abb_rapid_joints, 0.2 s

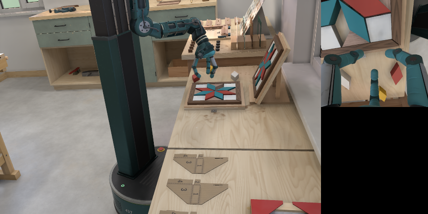R joints -56 -11 98 -40 -77 -101, 279 169 72, 1 -1 -100, -96 29 -1, 54, tips 0 -35 152, 31 18 153, -31 18 152. Torso joints 798. Base. Camera 964 -1175 635, -53 73 -43, 83 55 -11
MoveAbsJ [-56.1,-10.6,97.6,-39.9,-77.1,-101.1], vmax, fine, tool0;
g_MoveTo 54.1;
Set_thumb [0.0,-35.3,152.2];
Set_index [30.5,17.6,152.7];
Set_middle [-30.8,17.8,152.5];
Set_torso [798.4];
Set_base [0.0,0.0,0.0];

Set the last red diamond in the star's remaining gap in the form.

MoveAbsJ [-70.1,-5.5,92.2,-39.9,-91.7,-83.3], vmax, fine, tool0;
g_MoveTo 54.2;
Set_thumb [0.0,-34.8,152.3];
Set_index [30.3,17.9,152.8];
Set_middle [-31.0,18.6,152.2];
Set_base [0.2,0.0,0.0];
